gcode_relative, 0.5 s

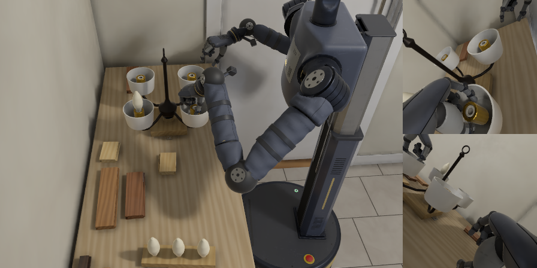R 393 -324 962, 47 24 -85, 76 38 53, 32, tips 15 14 124, 15 79 126, 6 44 74, -10 40 66, -21 39 60. L 435 28 996, 0 0 -100, -66 75 0, 16, tips 1 -25 125, 29 -69 125, 7 -45 70, -10 -42 61, -21 -41 56. Base. Camera 390 1093 1894, 2 -72 -69, -100 -3 0

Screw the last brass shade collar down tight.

T2 G91 G1 X0.0 Y0.0 Z0.0 A0.0 B0.0 C0.0 S2.6
T2 M100 (thumb) 6.5 -21.3 -5.0
T2 M100 (index) -4.9 20.9 -4.9
